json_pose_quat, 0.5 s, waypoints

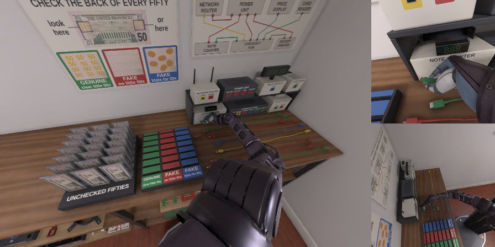R 359 -594 68, 61 39 -68, 49 -87 -6, 4, tips 13 27 104, 14 50 105, 5 37 57, -8 34 51, -18 33 46. Base. Head -52 45. Camera 99 -68 623, 44 -56 -71, -79 -61 0
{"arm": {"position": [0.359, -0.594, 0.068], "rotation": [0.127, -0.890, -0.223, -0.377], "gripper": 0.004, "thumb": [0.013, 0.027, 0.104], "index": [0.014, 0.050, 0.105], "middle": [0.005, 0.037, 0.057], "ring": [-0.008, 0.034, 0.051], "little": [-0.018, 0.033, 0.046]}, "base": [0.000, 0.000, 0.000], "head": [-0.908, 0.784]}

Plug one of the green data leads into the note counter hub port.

{"arm": {"position": [0.332, -0.612, 0.082], "rotation": [0.104, -0.895, -0.041, -0.432], "gripper": 0.000, "thumb": [0.014, 0.035, 0.102], "index": [0.014, 0.042, 0.102], "middle": [0.006, 0.038, 0.053], "ring": [-0.008, 0.035, 0.048], "little": [-0.018, 0.034, 0.043]}, "head": [-0.906, 0.784]}
